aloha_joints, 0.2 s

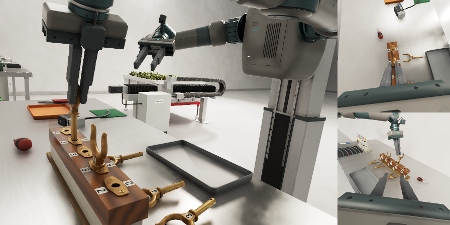R joints 73 46 -80 128 -140 44 -135, 610 -19 251, 55 69 -47, 78 -62 0, 45. L joints 87 24 -83 40 107 -80 -66, 834 220 189, 8 -42 -90, -98 -19 0, 10. Torso joints 773. Camera 873 724 274, -43 -88 -22, -90 42 8
[1.519, 0.421, -1.452, 0.691, 1.863, -1.402, -1.144, 0.08, 1.268, 0.797, -1.390, 2.242, -2.440, 0.772, -2.363, 0.35, 0.773]

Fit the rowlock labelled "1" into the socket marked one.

[1.486, 0.424, -1.444, 0.692, 1.857, -1.376, -1.159, 0.00, 1.267, 0.797, -1.390, 2.242, -2.440, 0.772, -2.363, 0.35, 0.773]
